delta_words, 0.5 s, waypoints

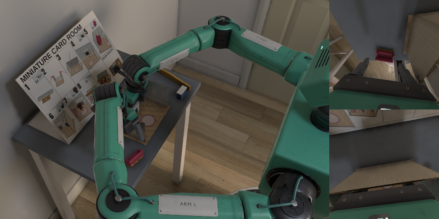R -94 1055 866, -8 100 4, 44 0 90, 75. L -96 1029 679, 27 93 -25, 68 0 74, 87. Base. Camera 1103, 1 78 63, 100 -2 0

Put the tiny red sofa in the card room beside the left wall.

R right 1 up 60 near 1 tipaway 0 L right 8 down 44 near 6 cw 1 close 7
